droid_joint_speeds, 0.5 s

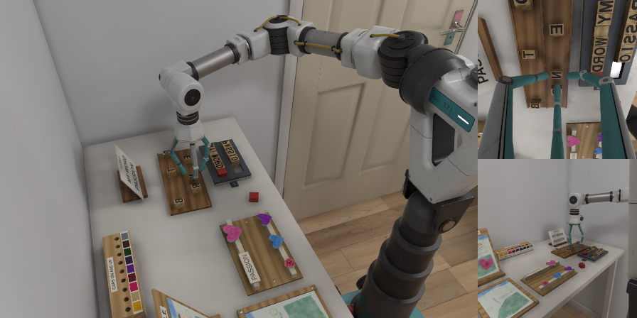R joints 68 67 -75 87 -99 83 50, 519 -403 52, 0 0 -100, -86 51 0, 33, tips 0 -29 200, 25 15 199, -9 6 200. Torso joints 367. Base. Camera 655 490 892, -23 -72 -66, -95 30 0

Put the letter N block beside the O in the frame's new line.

[-0.06, -0.03, -0.02, -0.04, -0.02, -0.08, -0.01, 0.81, 0.000, 0.000, 0.000, 0.000, 0.000, 0.000, 0.000, 0.000, 0.000, 0.000, 0.000, 0.000, 0.000]
